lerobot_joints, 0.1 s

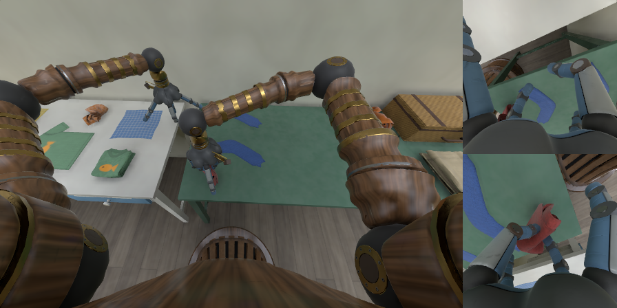R joints 10 92 -101 120 86 -83 7, 441 102 938, 2 -5 -100, -22 97 -6, 10, tips 0 -12 179, 116 0 177, 0 17 179, -116 0 177. L joints 49 92 -98 90 92 -82 -118, 747 312 965, 0 0 -100, 94 35 0, 51, tips 0 35 179, 146 0 157, 0 -35 179, -146 0 158. Torso joints 314. Base. Head 0 56. Camera 109 3 1546, 55 0 -83, 1 -100 0
{"right_j1.pos": 10.4, "right_j2.pos": 92.1, "right_j3.pos": -100.8, "right_j4.pos": 119.8, "right_j5.pos": 86.2, "right_j6.pos": -82.7, "right_j7.pos": 6.7, "right_grip.pos": 5, "right_thumb_x.pos": 0.0, "right_thumb_y.pos": -12.4, "right_thumb_z.pos": 179.2, "right_index_x.pos": 116.1, "right_index_y.pos": 0.0, "right_index_z.pos": 176.8, "right_middle_x.pos": 0.3, "right_middle_y.pos": 17.4, "right_middle_z.pos": 179.5, "right_ring_x.pos": -115.6, "right_ring_y.pos": 0.1, "right_ring_z.pos": 177.0, "left_j1.pos": 48.6, "left_j2.pos": 92.4, "left_j3.pos": -97.7, "left_j4.pos": 90.3, "left_j5.pos": 92.0, "left_j6.pos": -82.2, "left_j7.pos": -118.1, "left_grip.pos": 26, "left_thumb_x.pos": 0.0, "left_thumb_y.pos": 35.0, "left_thumb_z.pos": 178.8, "left_index_x.pos": 146.2, "left_index_y.pos": -0.1, "left_index_z.pos": 157.4, "left_middle_x.pos": -0.1, "left_middle_y.pos": -35.1, "left_middle_z.pos": 179.2, "left_ring_x.pos": -146.0, "left_ring_y.pos": -0.2, "left_ring_z.pos": 157.5, "t1.pos": 314.2, "forward.pos": 0.0, "left.pos": 0.0, "turn_left.pos": 0.0, "pan.pos": 0.3, "tilt.pos": 56.1}

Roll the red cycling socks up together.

{"right_j1.pos": 13.6, "right_j2.pos": 94.0, "right_j3.pos": -100.8, "right_j4.pos": 122.8, "right_j5.pos": 88.2, "right_j6.pos": -83.8, "right_j7.pos": 7.7, "right_grip.pos": 0, "right_thumb_x.pos": 0.0, "right_thumb_y.pos": -3.8, "right_thumb_z.pos": 174.5, "right_index_x.pos": 115.7, "right_index_y.pos": 0.0, "right_index_z.pos": 176.4, "right_middle_x.pos": -0.2, "right_middle_y.pos": 3.2, "right_middle_z.pos": 171.9, "right_ring_x.pos": -115.8, "right_ring_y.pos": 0.1, "right_ring_z.pos": 177.3, "left_j1.pos": 48.7, "left_j2.pos": 92.5, "left_j3.pos": -97.6, "left_j4.pos": 90.4, "left_j5.pos": 92.0, "left_j6.pos": -82.2, "left_j7.pos": -118.2, "left_grip.pos": 26, "left_thumb_x.pos": 0.0, "left_thumb_y.pos": 35.7, "left_thumb_z.pos": 178.6, "left_index_x.pos": 146.3, "left_index_y.pos": -0.1, "left_index_z.pos": 157.6, "left_middle_x.pos": -0.2, "left_middle_y.pos": -35.3, "left_middle_z.pos": 178.2, "left_ring_x.pos": -146.3, "left_ring_y.pos": -0.3, "left_ring_z.pos": 157.8, "t1.pos": 312.8, "forward.pos": 0.0, "left.pos": -0.1, "turn_left.pos": 0.0, "pan.pos": 0.3, "tilt.pos": 56.1}
